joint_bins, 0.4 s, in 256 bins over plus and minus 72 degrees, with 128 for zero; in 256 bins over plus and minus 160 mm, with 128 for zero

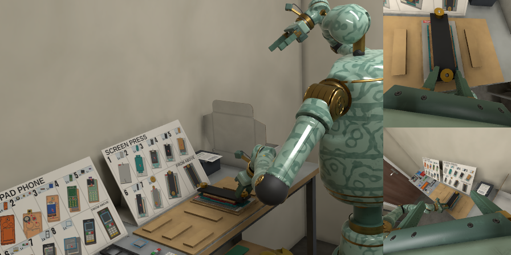R joints 105 39 -50 126 -116 92 24, 368 -36 1406, 47 68 -56, 74 -65 -17, 110. L joints 8 55 -42 132 38 -76 -113, 372 218 921, 56 -17 -81, -29 -96 0, 39. Torso joints 417. Base. Camera -635 1601 1705, 64 -71 -29, -76 -64 -8

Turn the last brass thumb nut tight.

128 128 128 128 128 128 128 255 136 121 130 126 151 103 139 90 128 128 128 128
